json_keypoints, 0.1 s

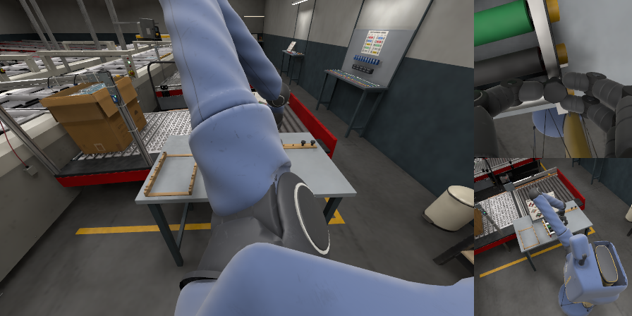R 121 -776 99, 0 0 -100, -100 -3 0, 20, tips 0 -22 157, 15 20 159, -15 20 159. Base. Head -74 37. Camera 78 -93 653, 22 -77 -60, -96 -28 0
{"arm": {"points": [120.8, -776.8, 219.3, 140.4, -775.5, 99.3, 100.7, -776.8, 99.4], "thumb": [0.0, -22.2, 157.5], "index": [15.2, 20.0, 159.4], "middle": [-15.2, 20.1, 159.2]}, "base": [0.0, 0.0, 0.000], "head": [-1.288, 0.640]}

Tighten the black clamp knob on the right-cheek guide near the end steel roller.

{"arm": {"points": [120.1, -775.4, 218.8, 131.6, -780.7, 98.8, 108.6, -770.8, 98.8], "thumb": [0.0, -6.4, 148.4], "index": [15.2, 5.7, 152.6], "middle": [-15.2, 5.9, 152.4]}, "base": [0.0, 0.1, 0.000], "head": [-1.287, 0.640]}
